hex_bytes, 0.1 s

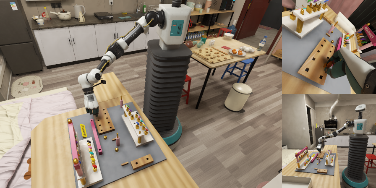R -251 753 737, 0 100 0, 41 0 -91, 3, tips 15 34 124, 15 60 126, 7 44 67, -9 40 60, -21 40 54. Base. Camera 801, 3 62 79, 100 -5 0

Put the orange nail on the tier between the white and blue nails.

7FC802779800800800FFF800800800800800800800800800800800800800800800800800800
